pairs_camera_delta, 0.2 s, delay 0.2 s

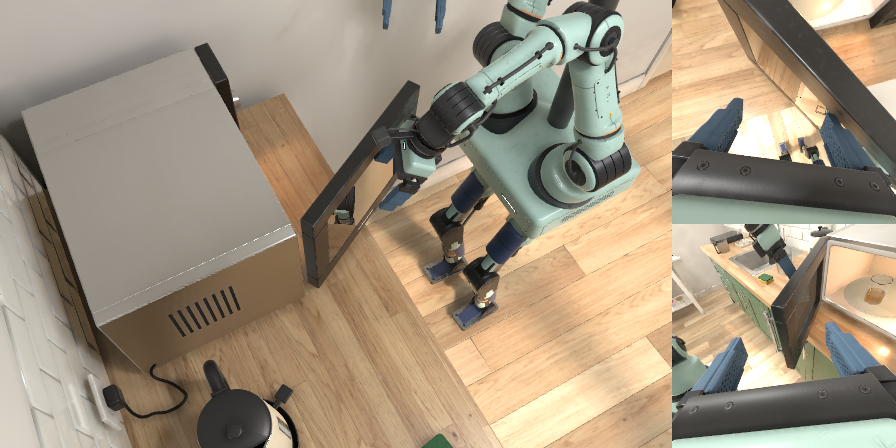R 152 -399 1259, -9 99 -10, -100 -9 2, 94. L 92 -80 1163, -43 45 78, -5 -87 48, 93. Camera 1242, -1 -48 -88

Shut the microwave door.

R: position x=+0 y=+0 z=+0 | L: position x=-85 y=-47 z=+26 rotation rx=+0.1 ry=+3.2 rz=+5.2 grip=+1
